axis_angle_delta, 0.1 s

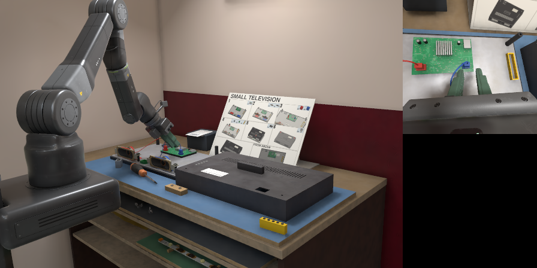R 636 197 90, 56 -22 -79, -2 -97 26, 23. Base. Camera -351 -972 482, 68 70 -23, 71 -71 -4

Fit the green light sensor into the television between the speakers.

position: 0.1 0.0 0.2; rotation: -0.46 0.83 -0.31 7.4
base: 0.0 0.0 0.0
